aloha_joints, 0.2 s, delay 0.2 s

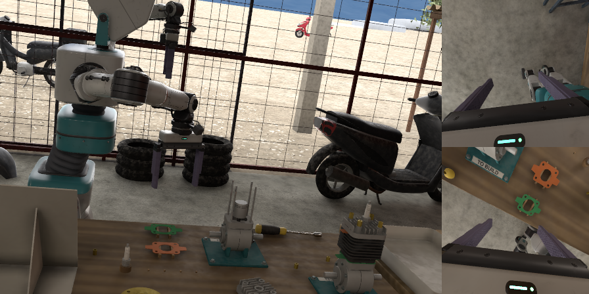R joints 117 70 -124 131 -88 78 -51, 335 -286 143, 0 0 -100, -95 -33 0, 128. L joints -8 127 40 110 -44 99 -139, 324 299 416, 0 0 -100, 0 -100 0, 128. Torso joints 392. Base. Camera 147 -1724 638, 21 95 -24, 97 -18 14
[-0.133, 2.225, 0.692, 1.928, -0.774, 1.734, -2.433, 1.00, 2.046, 1.213, -2.161, 2.286, -1.538, 1.359, -0.883, 1.00, 0.392, 0.000, 0.000, 0.000]

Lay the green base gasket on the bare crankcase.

[-0.134, 2.225, 0.691, 1.929, -0.776, 1.733, -2.433, 1.00, 1.825, 1.431, -2.159, 2.280, -1.772, 1.293, -0.746, 1.00, 0.393, 0.000, 0.000, 0.000]
